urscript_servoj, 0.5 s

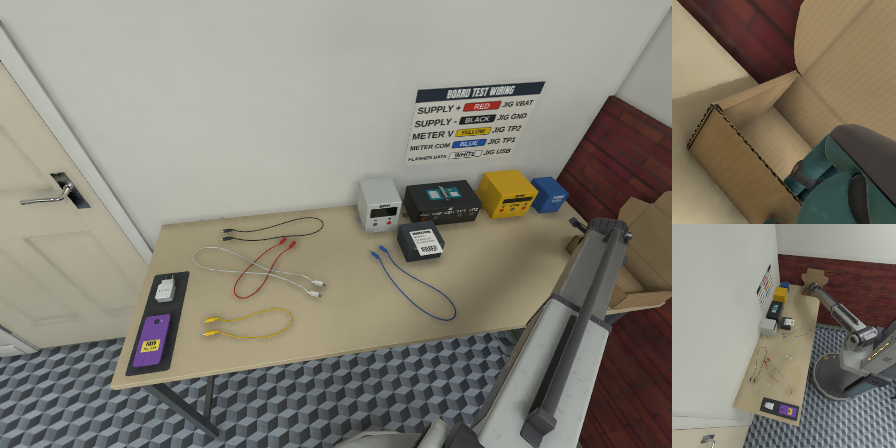R joints 45 81 292 -22 -50 38, 636 -637 42, -1 1 -100, 29 -96 -1, 5, tips 15 36 122, 21 58 122, 3 55 123, -12 52 120, -27 54 107. Torso joints 688. Base. Head 0 46. Camera 34 169 849, 69 0 -72, 0 -100 0
servoj([0.7802, 1.4095, 0.292, -0.3818, -0.8710, 0.6575])
rq_move(241)
set_thumb([0.015, 0.036, 0.122])
set_index([0.021, 0.058, 0.122])
set_middle([0.003, 0.055, 0.123])
set_ring([-0.012, 0.052, 0.120])
set_little([-0.027, 0.054, 0.107])
set_torso([0.688])
set_base([0.000, 0.000, 0.0000])
set_head([0.0004, 0.8040])

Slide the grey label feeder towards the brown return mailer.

rq_move(178)
set_thumb([0.015, 0.026, 0.122])
set_index([0.021, 0.069, 0.123])
set_middle([0.003, 0.069, 0.123])
set_ring([-0.012, 0.069, 0.120])
set_little([-0.027, 0.071, 0.107])
set_base([0.000, 0.000, 0.0001])
set_head([-0.0019, 0.8038])
